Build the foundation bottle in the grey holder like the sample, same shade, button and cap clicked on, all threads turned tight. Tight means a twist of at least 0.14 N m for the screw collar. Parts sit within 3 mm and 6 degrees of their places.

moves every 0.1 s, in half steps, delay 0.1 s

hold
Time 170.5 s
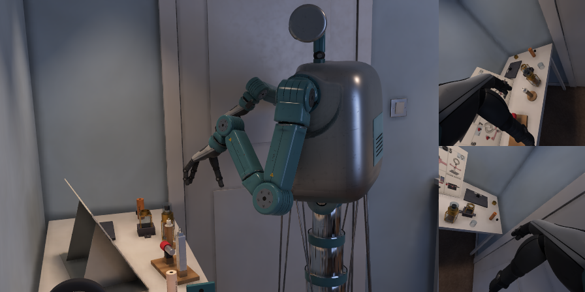C511 R512592771500600500410500543096t515488623i524605624m506606625e580562816 L487612684500600500590500457096t515512623i521394624m504394625e537610626

hold
Ri501500500
Ri502500500m501500500
Rm502500500
Rm502500500
hold
Ri501500500
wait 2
B501500503
B503501509
B507501518
B511502528
B514503537
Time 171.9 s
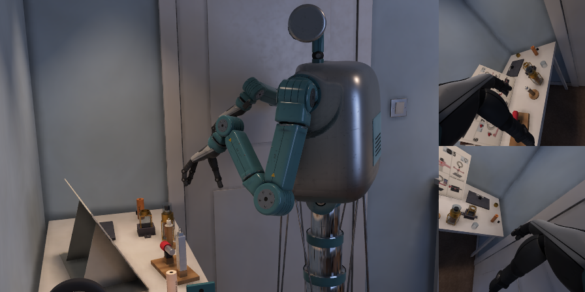C511 R506592768500600500408500538096t515488623i524605624m506606625e571562816 L485612680500600500592500462096t515512623i521394624m504394625e538610624

B516503544
B519504552
B522505559
B524505565
B526505569
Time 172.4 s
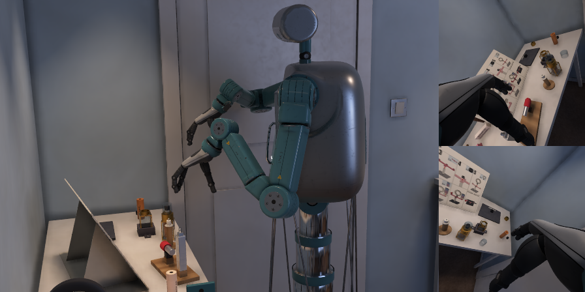C511 R480592751500600500402500519096t515488623i524605624m506606625e535562812 L478612661500600500598500482096t515512623i521394624m504394625e542610617

B527506573
B528507577
B529507579
B530507580
B530507580
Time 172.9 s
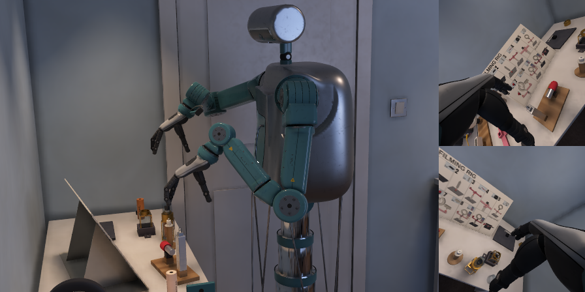C511 R451592719500600500401500489096t515488623i524605624m506606625e486562793 L476612632500600500599500511096t515512623i521394624m504394625e550610609

B529507579
B528507577
B527506573
B525506569
B523505564
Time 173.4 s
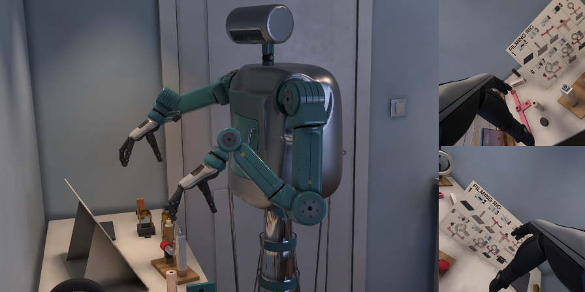C511 R434592680500600500408500461096t515488623i524605624m506606625e446562761 L482612604500600500592500539096t515512623i521394624m504394625e559610603

B521504557
B519504550
B516504543
B513503535
B510501527
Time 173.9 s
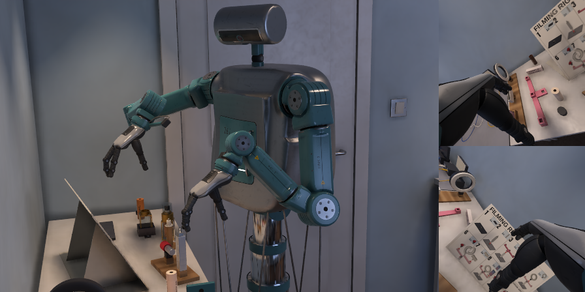C511 R429592654500600500417500445096t515488623i524605624m506606625e425562735 L491612588500600500583500555096t515512623i521394624m504394625e566610601

B507501518
B503500508
hold
hold
hold
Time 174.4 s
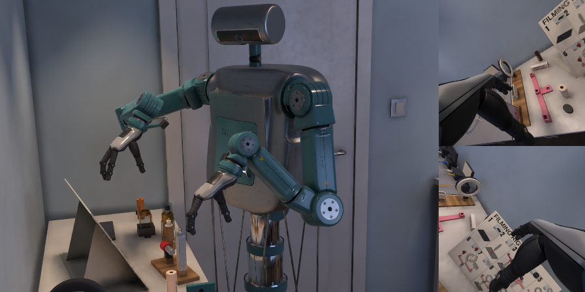C511 R428592649500600500419500442096t515488623i524605624m506606625e422562730 L492612585500600500581500558096t515512623i521394624m504394625e567610601

hold
hold
R500508500e505524496 L500508500e499508503
R500522500e512562492 L500522500e498524505
R500540500e517590488 L500540500e496540508
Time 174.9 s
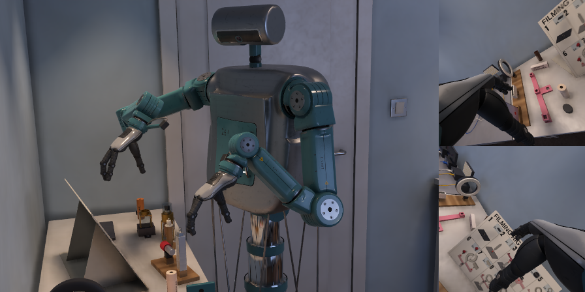C511 R428595649500600500419500442096t515488623i524605624m506606625e423568730 L492614585500600500581500558096t515512623i521394624m504394625e567612602

R499548498e518598485 L500548500e496548508
R500544500e518594483 L500546500e494550508
R500532500e517582482 L497534499e484546516
R500516500e519562481 L497518499e483528518
R500504500e515532489 Le491510511
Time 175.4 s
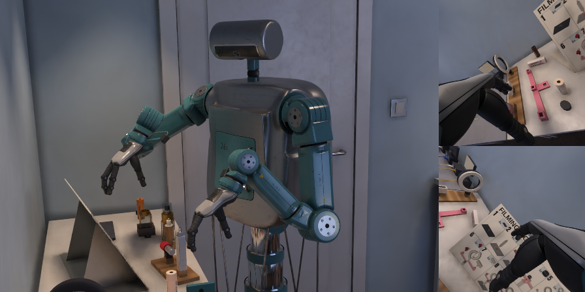C511 R428604649500600500419500442096t515488623i524605624m506606625e428590725 L492624585500600500581500558096t515512623i521394624m504394625e565624605

hold
hold
hold
hold
R492508520500504500500t500504501i500493501m500496500e494488527
R483514542500506500500t500509501i500487501m500490500e493478560
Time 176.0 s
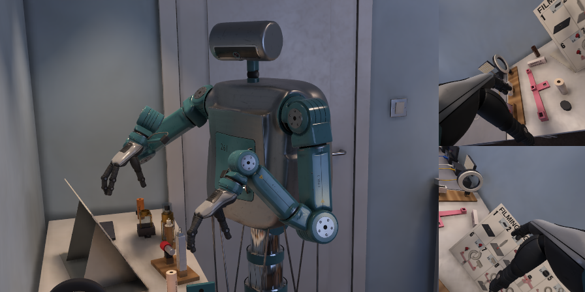C511 R428604649500600500418500442096t515488623i524605624m506606625e428590727 L492624585500600500581500558096t515512623i521394624m504394625e565624606

R470520567500510500500t500512501i500486501m500488500e501476590
R464526586500514500500t500513500i500489500m500488500e512476610
R458528595500516500500t500512500i500489500m500488500
R459530596500516500500t500512500i500489500m500488500
R460530598500516500500t500511500i500496500m500488500
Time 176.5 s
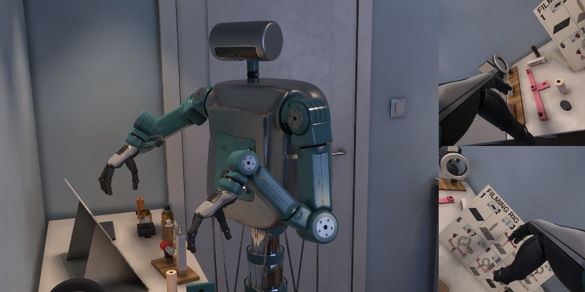C511 R420610670500600500412500452065t515506624i524584626m506588625e433582755 L492624585500600500581500558096t515512623i521394624m504394625e565624606

R462530600500516500500t500504500i500495500m500495500
R467530600500514500500t500503500m500496500
R470530599500512500500i500498500
R477528601500510500500t501514498i499494499m500492498
R482528603500510500500t500501500i500499500m500499500
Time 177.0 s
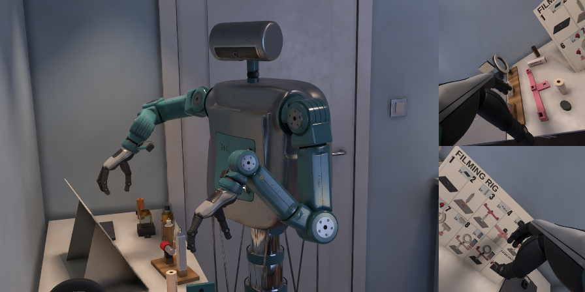C511 R411619696500600499407500463049t515514624i524578626m506578625e443552778 L492624585500600500581500558096t515512623i521394624m504394625e565624606

R494528606500508500500t500499500e536364513
R502526605500508500500e539398508
R506526606500508500500i500501500
R509526607502506499500
R509526607502504499500 L500500500
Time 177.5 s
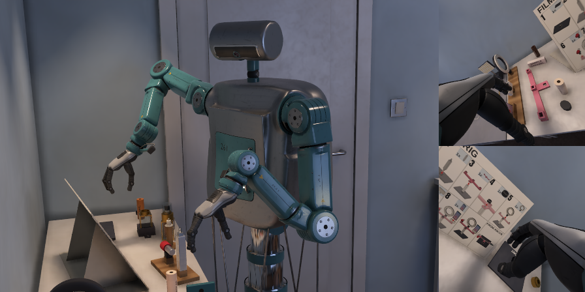C511 R411626723500600499405500470046t515516624i524577626m506578625e453526781 L492624585500600500581500558096t515512623i521394624m504394625e565623606

R509526607500504500500
R511526606
R511526606500502500500
R511526606502502499500
R511528608502504499500
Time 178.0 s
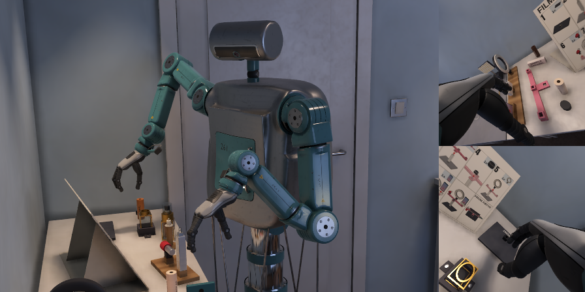C511 R414632751499600499404499472047t515516624i524577626m506578625e466524787 L492624585500600500581500558096t515512623i521394624m504394625e565623606

R513530606
R511534602
R511542594502502499500
R509550577500504500500
R505552547
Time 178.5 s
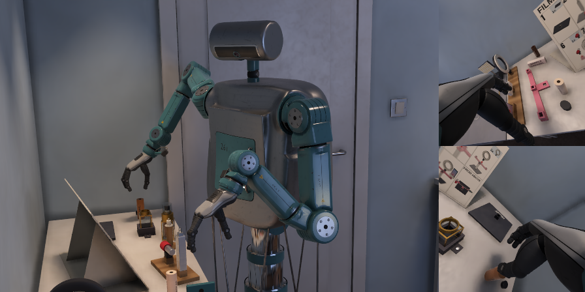C511 R418642777500600500403500474047t515516624i524577626m506578625e483538795 L492624585500600500581500558096t515512623i521394624m504394625e565623606

R500546519
R499526504502500499500
hold
R500500500
hold
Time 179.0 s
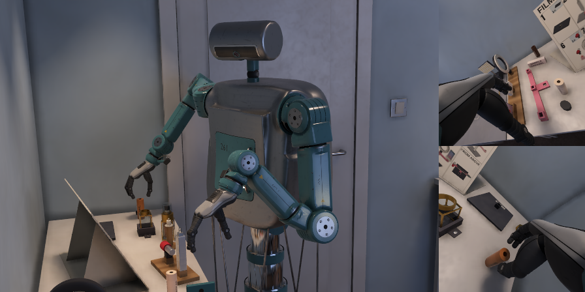C511 R418649781500600500403500475047t515516624i524577626m506578625e484544796 L492624585500600500581500558096t515512623i521394624m504394625e565623606

hold
hold
R497512499t500503500i500497500m500497500
R497524499t500505500i500495500m500495500
R497524499i500495500m500495500
R498516501t500504500i500495500m500495500
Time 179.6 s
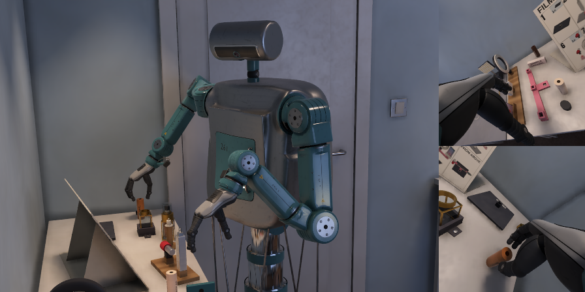C511 R418653781500600500403500475039t515520624i524573626m506573625e483548796 L492624585500600500581500558096t515512623i521394624m504394625e565623606

Rt500504500i500494500m500495500
R500502500i500494500m500495500
Rt500504500i500494500m500495500
Rt500504500i500494500m500495500
Rt499504500i500494500m500495500
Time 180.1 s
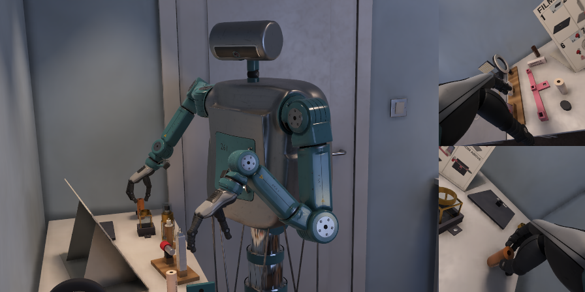C511 R418654781500600500403500475025t516525624i524565626m506566625e483549796 L492624585500600500581500558096t515512623i521394624m504394625e565623606

R500498500t499501500i500499500m500495500
R500480500500492500500t500499500m500495500
R501456497500484500500t501504499i500496499m500499499
R504430488500476500500t501511498i499493498m500497498
R508414474500468500500
